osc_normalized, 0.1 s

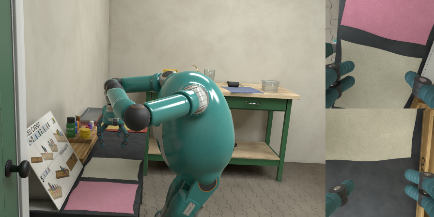R 359 -99 932, 1 -1 -100, 99 -16 2, 68, tips 0 -43 145, 12 42 147, -12 43 146. L 356 158 960, 1 0 -100, 100 -1 1, 69, tips 0 44 145, 12 -42 146, -12 -42 146. Base. Camera 422 1661 1461, -18 -96 -22, -98 17 5

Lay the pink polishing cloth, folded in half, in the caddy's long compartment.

[0.000, 0.000, 0.000, 0.000, 0.000, 0.000, -0.09, 0.000, 0.000, 0.000, 0.000, 0.000, 0.000, 0.000, 0.000, 0.000, 0.000, 0.000, 0.000, 0.000, 0.000, 0.000, -0.10, 0.000, 0.000, 0.000, 0.000, 0.000, 0.000, 0.000, 0.000, 0.000, 0.038, 0.048, -0.009]
